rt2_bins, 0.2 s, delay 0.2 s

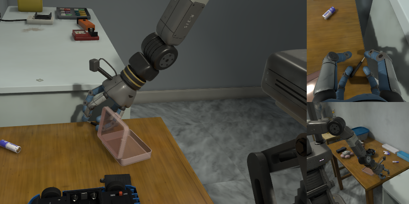R 313 469 23, 10 63 -77, 62 -64 -45, 42, tips 0 -28 123, 28 0 123, 0 28 123, -27 0 123. Camera -399 555 420, 85 -28 -44, -27 -96 8

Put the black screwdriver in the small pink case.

0 128 126 127 128 128 128 196 128 130 128 126 128 128 128 126 129 130 128 129
